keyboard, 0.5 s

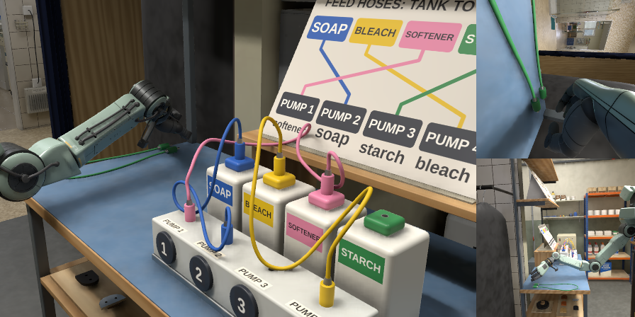R -157 390 1360, 61 58 53, -63 -5 77, 14, tips 22 33 129, 23 79 131, 8 53 90, -14 48 80. Base. Camera 443, 0 32 95, 100 0 0

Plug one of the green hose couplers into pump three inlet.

> a18 f19 s14 q2 x1
